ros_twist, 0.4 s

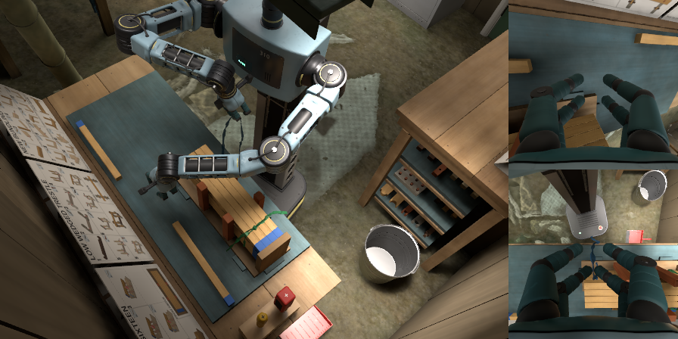R 229 14 304, -27 6 -96, 22 97 0, 27, tips 19 -21 131, 19 21 131, -19 9 129, -19 -9 129. L 542 -59 150, 0 -35 -94, -19 -92 35, 26, tips 18 21 131, 19 -21 131, -19 -21 131, -19 21 131. Base. Camera 899 541 1414, -42 -27 -87, -62 79 5

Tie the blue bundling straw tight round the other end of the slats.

right_twist: {linear: {x: 0.065, y: -0.005, z: -0.021}, angular: {x: 0.00, y: 0.06, z: 0.00}}
right_gripper: {position: 0.027}
right_thumb: {thumb_x: 0.000, thumb_y: 0.000, thumb_z: 0.000}
right_index: {index_x: 0.000, index_y: 0.000, index_z: 0.000}
right_middle: {middle_x: 0.000, middle_y: 0.000, middle_z: 0.000}
right_ring: {ring_x: 0.000, ring_y: 0.000, ring_z: 0.000}
left_twist: {linear: {x: -0.005, y: 0.012, z: -0.036}, angular: {x: -0.13, y: 0.05, z: -0.02}}
left_gripper: {position: 0.025}
left_thumb: {thumb_x: 0.000, thumb_y: 0.000, thumb_z: 0.000}
left_index: {index_x: 0.000, index_y: 0.000, index_z: 0.000}
left_middle: {middle_x: 0.000, middle_y: 0.000, middle_z: 0.000}
left_ring: {ring_x: 0.000, ring_y: 0.000, ring_z: 0.000}
cmd_vel: {linear: {x: 0.000, y: 0.000}, angular: {z: 0.000}}
